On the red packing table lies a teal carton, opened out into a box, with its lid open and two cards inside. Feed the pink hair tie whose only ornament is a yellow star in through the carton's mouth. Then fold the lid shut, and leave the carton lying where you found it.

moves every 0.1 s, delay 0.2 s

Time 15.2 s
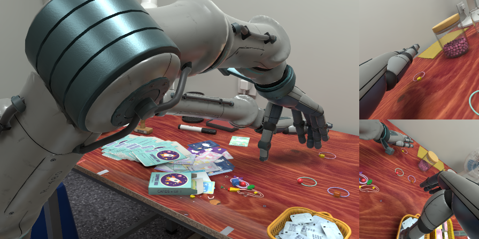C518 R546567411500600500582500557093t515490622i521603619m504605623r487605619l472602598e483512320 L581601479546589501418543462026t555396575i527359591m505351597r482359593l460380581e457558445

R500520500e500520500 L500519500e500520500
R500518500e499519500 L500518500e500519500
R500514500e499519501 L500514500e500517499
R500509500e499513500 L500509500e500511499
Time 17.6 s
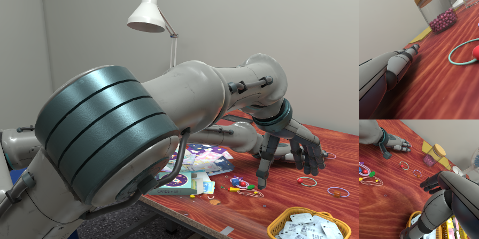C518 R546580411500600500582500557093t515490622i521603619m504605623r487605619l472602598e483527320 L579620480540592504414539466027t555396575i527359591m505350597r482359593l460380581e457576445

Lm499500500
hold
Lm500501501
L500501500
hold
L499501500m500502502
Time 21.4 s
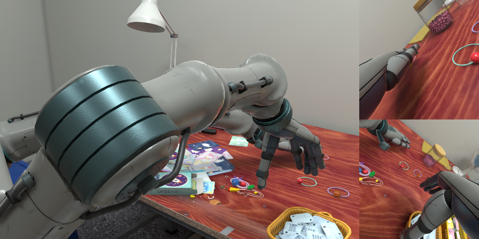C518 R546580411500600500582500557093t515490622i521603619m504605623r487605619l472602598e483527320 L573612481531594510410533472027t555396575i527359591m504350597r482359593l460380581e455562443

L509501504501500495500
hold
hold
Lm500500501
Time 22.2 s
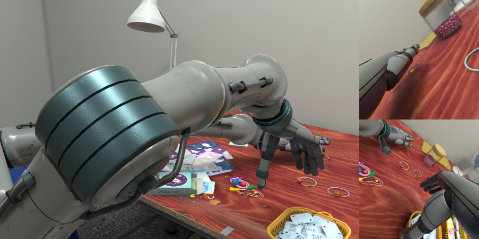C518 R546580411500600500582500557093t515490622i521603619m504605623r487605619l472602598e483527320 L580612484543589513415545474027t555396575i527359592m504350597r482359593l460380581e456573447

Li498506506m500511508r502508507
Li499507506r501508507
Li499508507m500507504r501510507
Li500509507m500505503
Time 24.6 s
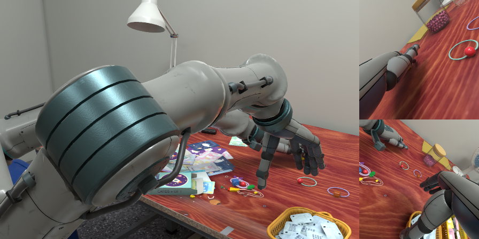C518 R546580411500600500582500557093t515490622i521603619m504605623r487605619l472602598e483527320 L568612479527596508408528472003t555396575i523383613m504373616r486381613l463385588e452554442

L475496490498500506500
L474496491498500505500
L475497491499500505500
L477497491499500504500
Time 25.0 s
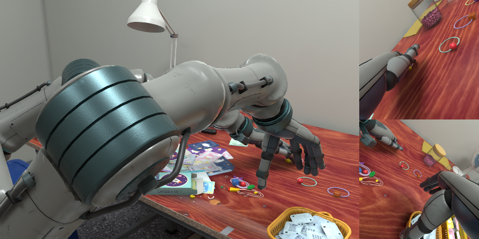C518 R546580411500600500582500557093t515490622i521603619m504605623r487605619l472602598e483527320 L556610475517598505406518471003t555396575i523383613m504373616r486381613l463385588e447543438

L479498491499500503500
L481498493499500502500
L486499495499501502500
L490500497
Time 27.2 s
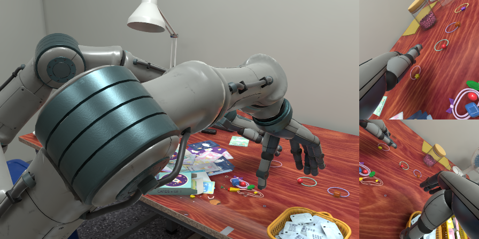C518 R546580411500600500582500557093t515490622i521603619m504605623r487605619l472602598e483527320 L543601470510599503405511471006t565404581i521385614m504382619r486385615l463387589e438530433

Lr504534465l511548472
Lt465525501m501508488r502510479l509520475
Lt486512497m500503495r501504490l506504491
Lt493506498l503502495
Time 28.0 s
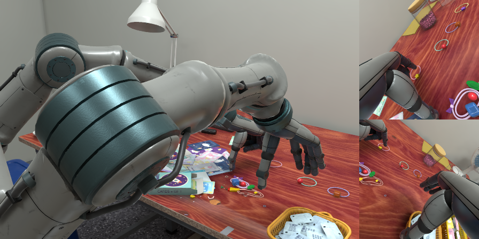C518 R546580411500600500582500557093t515490622i521603619m504605623r487605619l472602598e483525320 L543600470510599503405511471064t515510623i515397619m506464587r492469578l481468572e438529434

R500477500e499479500 L500477500e500479500
R500475500e499479500 L500474500l501500499e499479499
R500476500e499480500 L500476500e499479499
R500478500e500480500 L500479500e500480500
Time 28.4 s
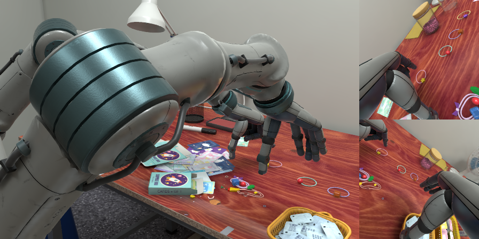C518 R546572411500600500582500557093t515490622i521603619m504605623r487605619l472602598e483518320 L543592470510599503405511471065t515510622i515397619m506464587r492469578l481468571e438522434

R500482500e500481500 L500483500e501481501
R500482500e500480500 L500482500e500481500
R500480500e500480500 L500480500e500480500
R500481500e500480500 L500480500e500480500
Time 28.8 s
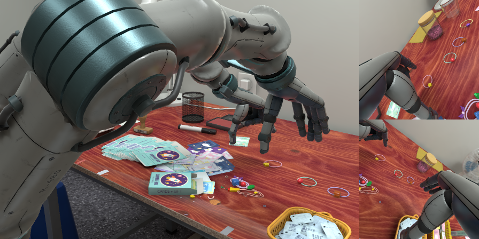C518 R546562411500600500582500557093t515490622i521603619m504605623r487605619l472602598e483509320 L543582470510599503405511471065t515510622i515397619m506464587r492469578l482468571e437513434

R500481500e500480500 L500481500e500480500
R500481500e500480500 L500481500e500480500
R501480500e500480500 L500480500e500480500
R500481500e500481500 L500481500e500481500
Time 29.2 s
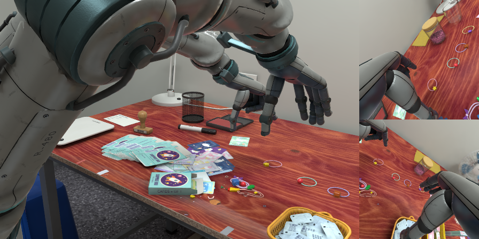C518 R546553411500600500582500557093t515490622i521603619m504605623r487605619l472602598e482501320 L543574470510599503405511471065t515510622i515397619m506464587r492469578l482468571e437504434

R500481500e500481500 L500481500e500481500
R500480500e500480500 L500480500e500480500
R500480500e500480500 L500480500e500480500
R500481500e500480500 L500481500e501480500
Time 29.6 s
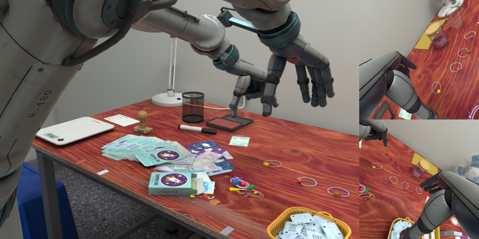C518 R546544411500600500582500557093t515490622i521603619m504605623r487605619l472602598e482492320 L543565470510599503405511471065t515510622i515397619m506464587r492469578l482468571e437495434

R500485500e501481500 L500485500e501482501
R500491500e501485499 L500491500e501486501
R500497500 L500497500
hold
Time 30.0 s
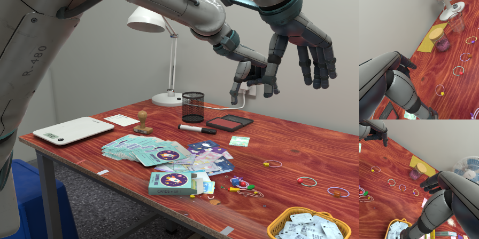C518 R546536411500600500582500557093t515490622i521603619m504605623r487605619l472602598e483483320 L543557470510599503405511471065t515510622i515397619m506464587r492469578l482468571e438487434

hold
R500499500
hold
R498501501 L501501500t500493500i500506502
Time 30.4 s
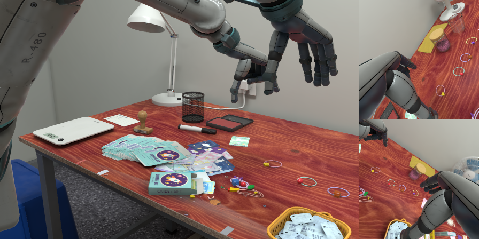C518 R546536411500600500582500557093t515490622i521603619m504605623r487605619l472602598e483482320 L543556470510599503405511471065t515510622i515397619m506464587r492469578l482468571e438485434

R493508504500497500500 L503509502499499501500t500488500i500511503
R486516507500494500500 L507519505499499502500i500511503e510512509
R478525511500491500500 L511531508499498503500t500492499i500510499e516520512
R472531515500488500500 L514538510499498504500t500491492i500511489e521528510
R469534516500487500500 L515542511499498504500t500489487i501512483
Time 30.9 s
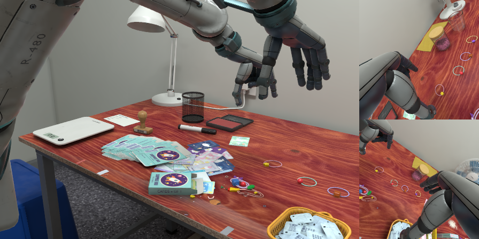C518 R543539412500600500579500561093t515490622i521603619m504605623r487605619l472602598e483482320 L545560471509600503405509470050t515500622i515406621m506464587r492469578l482468571e440488436

R470533515501488500500 L515541510499497503500t500491487i501510486
R469534515501487501500 L513542509499497503500t502488489i502510493
R468534515500487501500 L512541508499498502500t502488493i501509498
R469534516500488501500 L510537507500499501500t501492496i500505499
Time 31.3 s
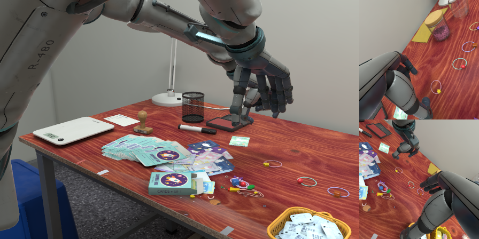C518 R530553419501600500567500574093t515490622i521603619m504605623r487605619l472602598e486484320 L551577475503600501406503467030t515487611i516421607m506464587r492469578l482468571e449502440

R470533516500488500500e506502517 L506531505t500496498i500504499
R469532516501487500500e506502520 L503523503
R468531518501486500500 L502515501t500496499i501506498m500501498r500501497l501500498
R469527524500485500500 L501507501t500499500i500502500m500499500r500500499l501500500
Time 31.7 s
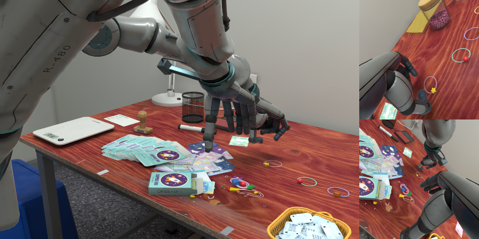C518 R517568426500600499552500586093t515490622i521603619m504605623r487605619l472602598e489486326 L555594478500600500406500465016t517477604i517428605m506464587r492469578l482468571e455517444

R469524528500484501500 Lt501495499i501505499m500501497r500501497l501500498
R470521530500484501500 Lt500501500i499498501m500499501r499499501l500500501
R471520530501484500500
R474517527501485500500 Li499497501
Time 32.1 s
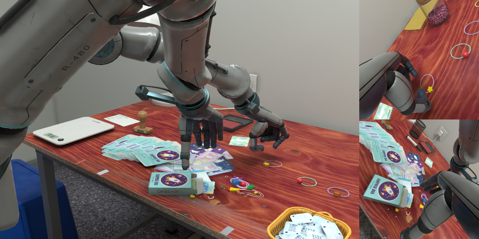C518 R503581436500600500531500595093t515490622i521603619m504605623r487605619l472602598e493489337 L555598479500600500406500465011t517474604i518432605m506464585r492469577l482468570e455520444

R479514522500488500500 Lm500500501
R484511517500491500500
R489507511501494500500
R495503505501497500500
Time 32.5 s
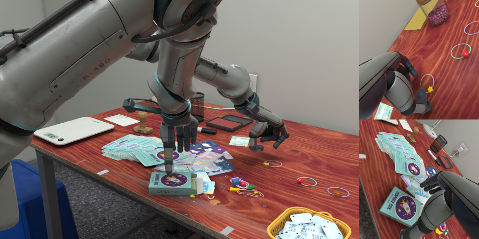C518 R491589448500600499509501600093t515490622i521603619m504605623r487605619l472602598e497495350 L555598479500600500406500465013t517475604i517430605m506464586r491468578l481468570e455520444

R499501501
hold
hold
R499509500t500501500r500497500l500498501e497499506 L500505500
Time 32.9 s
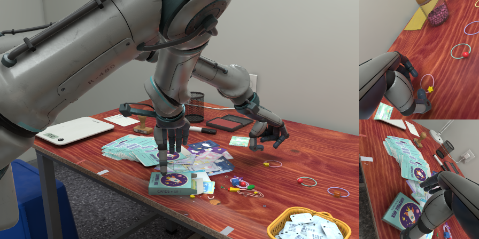C518 R488591451500600500503500600093t515490622i521603619m504605623r487605619l472602598e497497353 L555598478500600500406500465013t517475604i517430605m506464587r491468578l481468570e455520444

R497518499t500508501i500496501m500498500e496500512 L500510500500499500500
R496525500t500503500i500497501m500497500e497503516 L500516500500498500500
R498527500t500509502i500496502r500499500e499506516 L500519499
R500523500t500499499i500500501m500498500e501509512 L500518499500499500500
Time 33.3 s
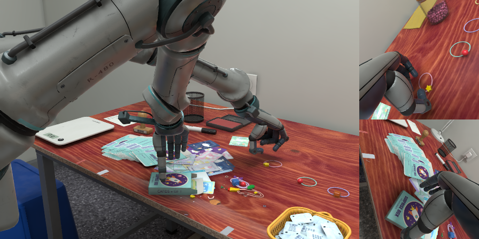C518 R487596451500600500504500600093t515494622i521601620m504604623r488603620l472600599e497497355 L555601479500600500407500464013t517475604i517430605m506464587r491468578l481468570e456522444

R499518499t500507500i500499500m500498500 L499516500
R500509499t500496499i500501500m500499500 L500511500
R500502500 L500508500
Rt500494499
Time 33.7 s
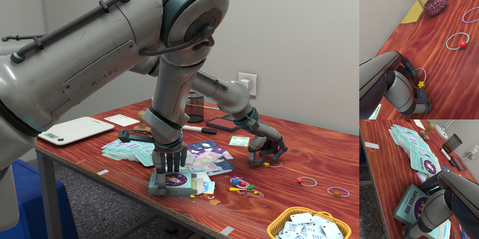C518 R487605450500600500504500600087t515499623i521599620m504601623r488602620l472599599e497501360 L555608478500600500407500463013t517475604i517430605m506464587r491468578l481468570e457527444

Rt500498500
Rt500499500
Li500499500
Rt500504500i500496501m500495500r500495500l500499501 Lt501495501i501505500
Lt501495500
Rt500504500m500495500 L500500500
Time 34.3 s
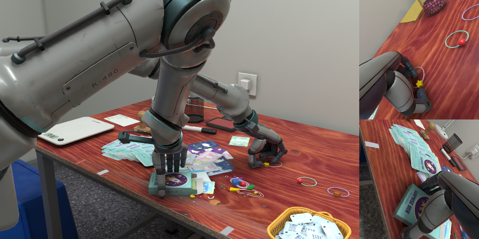C518 R487605451500600500504500600092t515493622i521600620m504601623r488602620l472599599e497501360 L555609478500600500407500463013t517475604i517430605m506464587r491468578l481468570e457528444

Rt500504500m500495500r500496500l500497501 Lt500498500i500505500
Rt500504500m500495500r500496500l500497502 Lt500498500i500505499
Rt500504500i500498501m500495500r500496500l500498501 Li501505499
Rt500504500i500486502m500495500r500496500l500501500 Lt500497500i501505499
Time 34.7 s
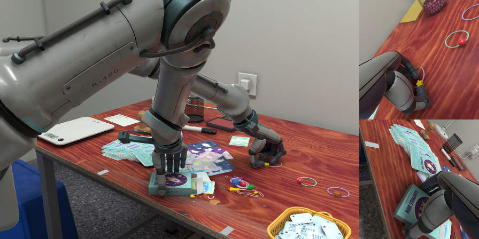C518 R487605451500600500504500600082t515499622i521596621m504594623r488596620l472597601e497501360 L555609478500600500407500463005t518470604i518436605m506464586r491468578l481468570e457528444

Rt500504500i500499500m500495500r500496500l500498501 Lt500497500i501505499
Ri500497501m500495500r500496500l500497502 Lt500500499i500501499
Rt500499500i500498501m499500500r500495500l500495502 Lt500498498i500503498m500501498r500501497l501500498
Rt500504500i500491501m500498500r500492500l501489504 Lt500497498m500502496r500501496l502501496
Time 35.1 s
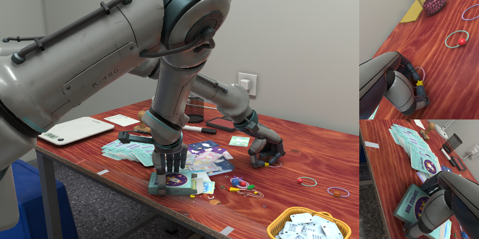C518 R487605451500600500504500600074t515502622i521591622m504589623r488591620l472595602e497501360 L555609478500600500407500463001t518468604i519441605m506464586r491468578l481468570e457528444

Rt500508500i500491501 Lt501496498i501504498m500502496
Rt500510500i500494500r500500499 Lt500496499m500502496r500501496l502500496
Rt499508500r500500499 Lm500502496r500501496l502500496
Rr500499500 Lm500501496r500501496l502500496
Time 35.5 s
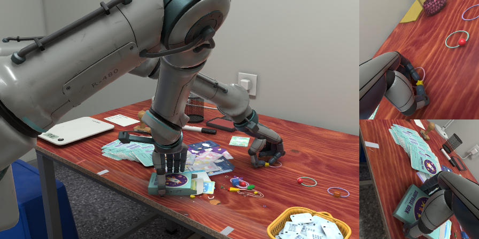C518 R487605451500600500504500600072t516501622i521588623m504588623r488586620l473585606e497501360 L555609478500600500407500463000t518467604i519440604m506466583r491469575l482469566e457528444

Rm500498500 Lm500501496r500501496l501500496
Rr500497501 Lm500501496r500501496
hold
Rr500498500 Lm500500497r500501496l500500499
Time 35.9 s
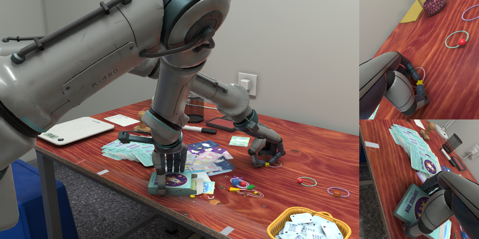C518 R487605451500600500504500600071t516502623i521589622m504589623r488588619l473584606e497501360 L555609478500600500407500463000t518466604i519440604m506467578r491470571l483469561e457528444

L500500500
Lm500500497r500500496
hold
hold
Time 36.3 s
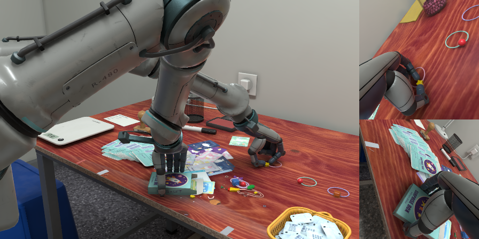C518 R487605451500600500504500600071t516502623i521589622m504589623r487588619l473584606e497501360 L555609478500600500407500463000t518466605i519440604m507468574r492471567l483469559e457528444

L500499500
hold
hold
L501500500
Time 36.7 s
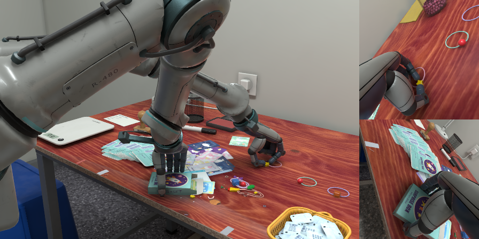C518 R487605451500600500504500600071t516502623i521589622m504589623r487588619l473584606e497501360 L555609478500600500407500463000t518466605i519440604m507468573r492471567l483469559e457527444

Rt497507500
L500499500
L500497500
L500494500
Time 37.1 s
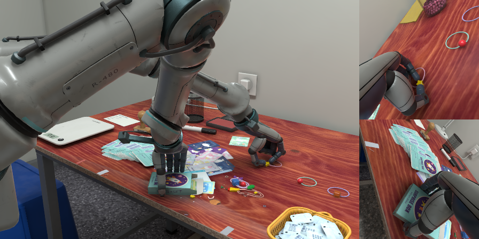C518 R487605451500600500504500600071t515502623i521588622m504589623r487588619l473584606e497501360 L555609478500600500407500463000t518466605i519441603m507468573r492471567l483469559e457527444

L500492500
L500490500
L500489500
Rt500507500 L500488500t500497496i500503499r500499497
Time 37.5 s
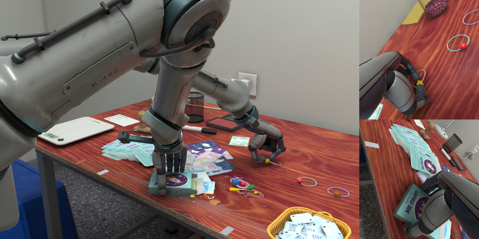C518 R487605451500600500504500600071t514502623i521588622m504589623r487588619l473584606e497501360 L555605478500600500407500463000t518466605i519441603m507468573r492471567l483469559e456525444

L500489500
L500494500
hold
hold
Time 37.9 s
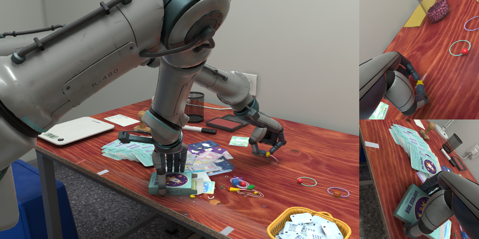C518 R487605451500600500504500600072t515502623i521588622m504589623r487588619l473584606e497501360 L555601478500600500407500463000t518466605i519441604m507468573r492470566l483469559e456522443

L500500500
hold
R500498500 L500498500
R499490500500499496500 L500491500
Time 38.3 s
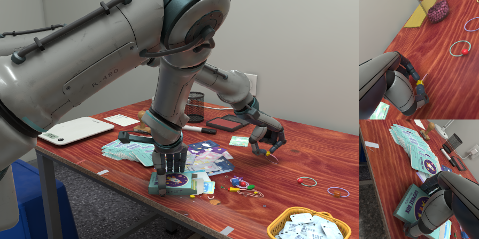C518 R487605451500600500504500600072t515502623i521588622m504589623r487588619l473584606e497501360 L555601478500600500407500463000t518466604i519441604m507468573r492470566l483469559e456522444

R499481500501498492500 L499481500
R501475501502497487500 L496470498500501500500
R504475502502497484500 L492463496500503499500
R507482503501497483500 L484459492500505499500
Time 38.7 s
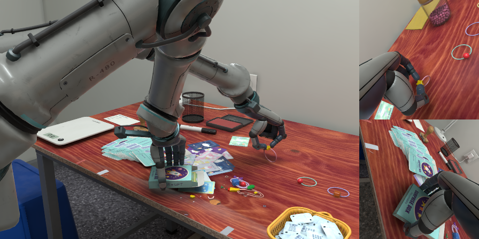C518 R487600451509600501502499600072t515502623i521588622m504589623r487588619l473584606e496498359 L555595478500600500407500463000t518466604i519441604m507468573r492470566l483469559e455519443

R510488503501496483500 L478458489500507499500
R512490504501496483500 L475457487501508499500
R513491504502496482500 L475457486501508499500
R512492504502496482500 L475458486500507499500
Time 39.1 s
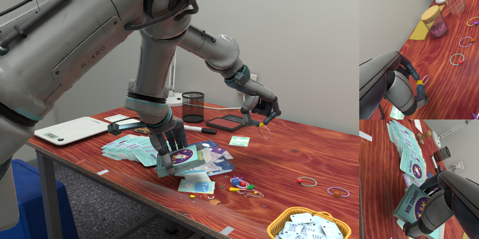C518 R492592452534594505495497600072t515502623i521588622m504589623r487588619l473584606e491492359 L547578475502600501404503471000t518466604i519441604m507468573r492470566l483469559e449501442

R512492504502497483500 L475458487500507499500
R513492504501497483500 L475458488500508499500
R513492504501496482500e494498507 L475457488500508499500
R513492504502496482500e495499507 L475457488500508499500
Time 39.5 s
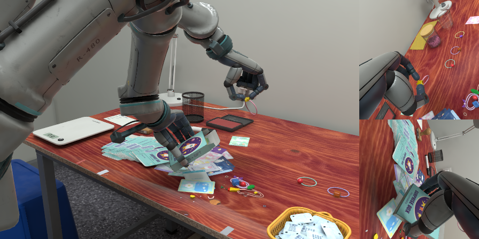C518 R498588454557582509489496599072t515502623i521588622m504589623r487588619l473584606e489490361 L536559469505600502402506481000t518466604i519441604m507468573r492470566l483469559e435484440

R512493503502497483500e493498510 L475461487501508499500
R513492503502497483500 L474478487501506499500
R513493504501496483500 L475495488500504500500
R511494504501497485500 L481507491499502500500
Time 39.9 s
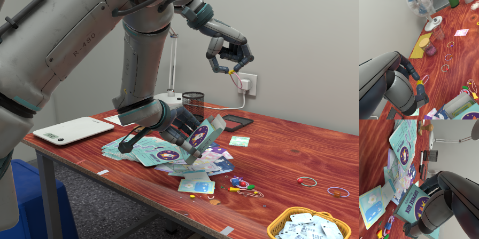C518 R505583456575564515483497599072t515502623i521588622m504589623r487588619l473584606e486489365 L525542463508600503401509493000t518466604i519441604m507468573r492470566l483469559e419473440

R510495503501498487500 L489511495
R507496502501498490500 L495507498
R505497501501498493500 L499502499
hold
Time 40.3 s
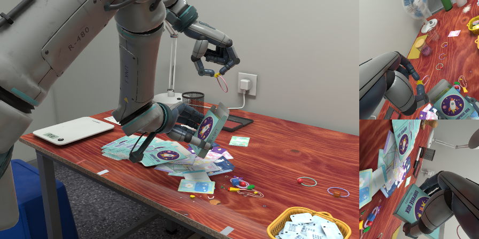C518 R510580457587546519479500598072t515502623i521588622m504589623r487588619l473584606e482488370 L518545460509600502401509495000t518466604i519441604m507468573r492470566l483469559e411469440

R501500500 L500500500
hold
R500500500
hold
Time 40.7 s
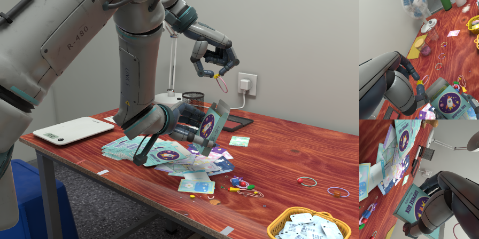C518 R511579458588542521477500597072t515502623i521588622m504589623r487588619l473584606e481488371 L518545459509600502400509495000t518466604i519441604m507468573r492470566l483469559e411469440

L500501500500501500500
L498503500501504501500e500501502
L495507499502508501500
L492511499503512501500
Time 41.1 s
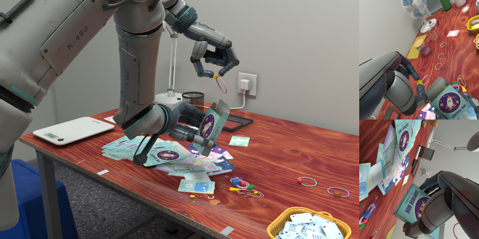C518 R511579458588542521477500597072t515502623i521588622m504589623r487588619l473584606e481488371 L518545459509600502400509497000t518466604i519441604m507468573r492470566l483469559e411469441

L492515499503512502500
L494520500501507502500
L498523500500502500500
L502523500500500498500
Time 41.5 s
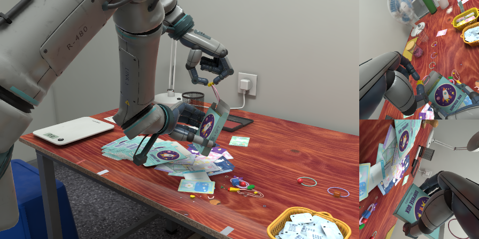C518 R510579458588542521477500597072t515502623i521588622m504589623r487588619l473584606e481488371 L515550459507600505401506512000t518466604i519441604m507468573r492470566l483469559e410470447

Rt501507500i499495501r501498500 L505520500501500497500
L509514501502500495500
L511510502502500493500
L509507501501500494500
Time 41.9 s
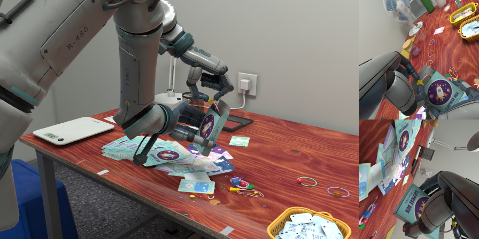C518 R511579458588543521477500597072t515502623i521589623m504589623r488588619l473584606e481488371 L516560459510599505401509513000t518466604i519441604m507468573r492470566l483469559e413473451

L506505501501500495500
hold
Rt499507500
hold
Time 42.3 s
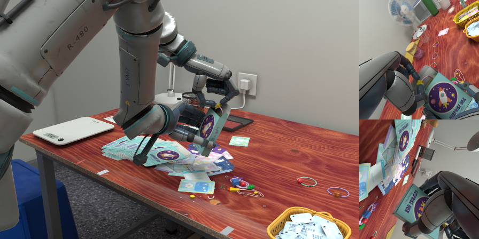C518 R511579458588543521477500597072t516502623i521589623m504589623r488588619l473584606e481488371 L520563460518598507402517514000t518466604i519441604m507468573r492470566l483469559e414475455

hold
Lt499498499i500502500r500500499
Lt500500499i500501500r500500499l501500500
Lt500502500i500499500r499500500l499500500
Lt501504500i500497500r499500500l500500501
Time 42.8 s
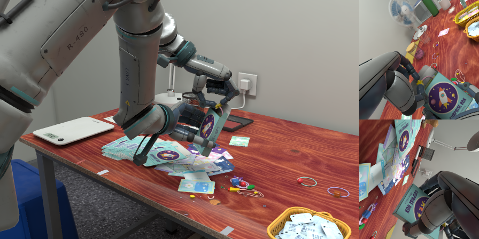C518 R511579458588543521477500597072t516502623i521589623m504589623r488588619l473584606e481488371 L520562460518598507402517514000t518466605i519441604m507468573r492470566l483469559e414476456

Lt500505501i499495500r500500499l500500501
Lt500503500r501500500l501500500
Lt500501499m500499503r500500502l501500502
Rt498507500i501494501r499498500 Lr500500503l501500504
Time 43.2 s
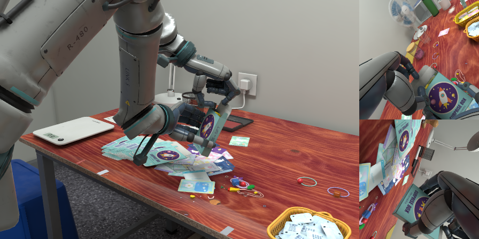C518 R511579458588543521477500597072t516502623i521589623m504589623r488588619l473584606e481488371 L520562460518598507402517514003t518471605i518437604m507468573r492470566l482469559e414476456

L500498500m500499503
L500490500m500499503r500500503
L500483500501503500500m500499504r500500503l500500502
L501482501502508500500t499499500i500500501m500500506r499500504l500500504
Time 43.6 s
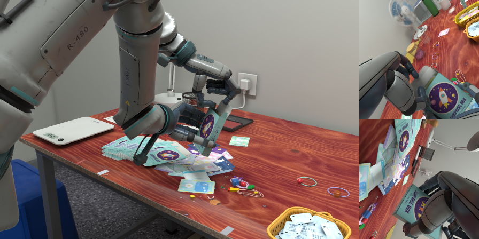C518 R511579458588543521477500597072t515502623i521588623m504588623r487587619l473584606e481488371 L520562460518598507402517514005t518471604i518435604m507467576r492470569l482469562e414475456

L502485503502513501500m500499506r499500504l500500505
L503488504502515502500m500499505r500499503
L503489505502515502500r500499503l500499502
L503490504502515501500m500499503r500499503l500499502
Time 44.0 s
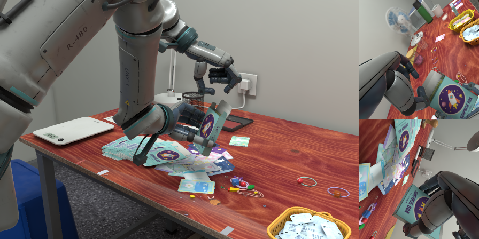C518 R510579458588542521477500597072t515501623i522588623m504588623r487587619l473584606e481488371 L521554461518598508405516528005t518470604i518435605m507466582r491470574l482470566e412476458

L503490503502514501500m500499502l500499502
L502492504502513501500m500499502l500499504
Rt500507499i499496500m500499500 L502493503502511501500m500499502l500499503
L501495502501507500500
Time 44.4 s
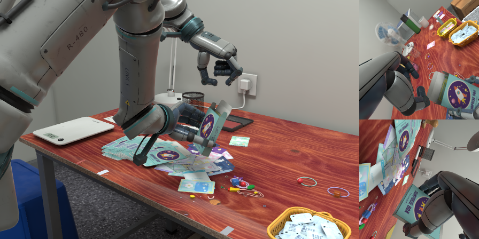C518 R510579458588542521477500597072t515501623i522588623m504588623r487587619l473584606e481488371 L522550462518598507413512548005t517470604i518435605m507465585r491469577l482469568e412480466

L501496501501505500500
hold
hold
hold
